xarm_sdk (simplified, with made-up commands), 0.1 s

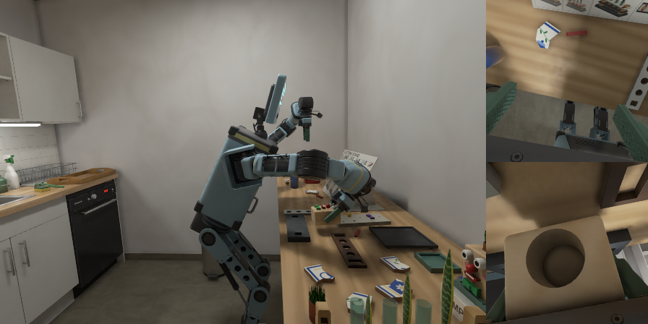R 384 -302 64, -74 -5 -67, 7 -100 0, 74. L 378 210 354, 0 0 -100, 0 -100 0, 110. Base. Camera 187 -1363 451, -12 98 -14, 99 11 -5
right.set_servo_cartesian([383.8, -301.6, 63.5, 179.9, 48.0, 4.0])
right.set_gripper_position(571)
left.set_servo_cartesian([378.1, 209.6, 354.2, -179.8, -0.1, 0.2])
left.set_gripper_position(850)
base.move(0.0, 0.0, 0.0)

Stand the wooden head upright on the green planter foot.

right.set_servo_cartesian([405.1, -293.1, 93.7, 179.8, 39.8, 3.4])
right.set_gripper_position(494)
left.set_servo_cartesian([378.2, 210.0, 354.0, -179.8, -0.1, 0.2])
base.move(0.2, 0.0, 0.0)
